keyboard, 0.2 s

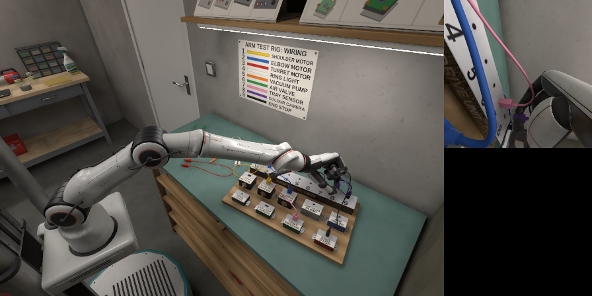R 397 652 572, 63 65 -41, 59 -6 81, 0, tips 22 52 155, 26 80 158, 9 64 88, -14 62 78, -32 60 72. Base. Camera 731, -4 60 80, 100 7 0

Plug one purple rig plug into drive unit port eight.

> d1 r22 w1 i2 e1 l3 thumb 0 1 -2 index 0 -1 -1 ring 0 -1 2
